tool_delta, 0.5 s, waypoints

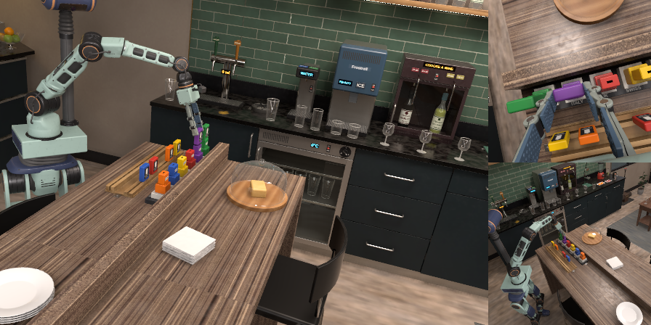R -125 651 1875, 33 94 -9, -27 1 -96, 49. Base. Camera 842, 5 39 92, 99 -12 0

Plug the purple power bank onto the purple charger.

R497500508499501500491 B500500500
